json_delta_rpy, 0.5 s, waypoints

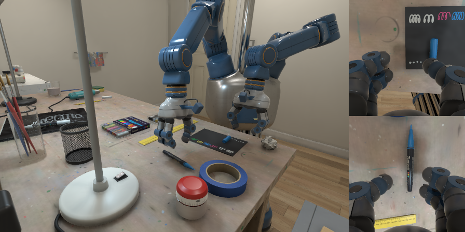R 608 -384 66, 19 3 -98, 62 -78 9, 39, tips 0 -31 116, 15 30 118, -15 30 117. L 528 -157 75, 16 -12 -98, -62 -78 0, 43, tips 0 34 116, 15 -32 117, -15 -32 117. Camera 1102 -403 304, -94 2 -33, 2 100 2

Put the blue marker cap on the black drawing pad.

{"right": {"position": {"x": -26.6, "y": 27.3, "z": 31.0}, "rotation": {"roll": 1.6, "pitch": -4.0, "yaw": -13.8}, "grip": 0.35, "thumb": {"thumb_x": 0.0, "thumb_y": -0.3, "thumb_z": 0.0}, "index": {"index_x": 0.0, "index_y": 0.4, "index_z": 0.0}, "middle": {"middle_x": 0.0, "middle_y": 0.7, "middle_z": 0.7}}, "left": {"position": {"x": 55.8, "y": 96.6, "z": 49.0}, "rotation": {"roll": -9.5, "pitch": -11.1, "yaw": 1.0}, "thumb": {"thumb_x": 0.0, "thumb_y": 0.3, "thumb_z": 0.0}, "index": {"index_x": 0.0, "index_y": -0.4, "index_z": 0.0}, "middle": {"middle_x": 0.0, "middle_y": -0.4, "middle_z": 0.0}}}
